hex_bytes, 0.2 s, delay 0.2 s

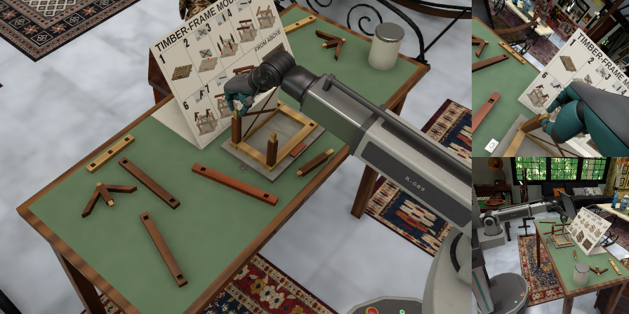R 9 1021 991, 1 100 0, -76 1 65, 0, tips 15 37 121, 16 67 123, 7 32 71, -8 28 65, -17 31 57. Base. Camera 1188, 0 78 63, 100 0 0

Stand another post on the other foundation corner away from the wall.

8C57A579D802795659C358008008008057EB80180082882B8018007F37FC809822800800800
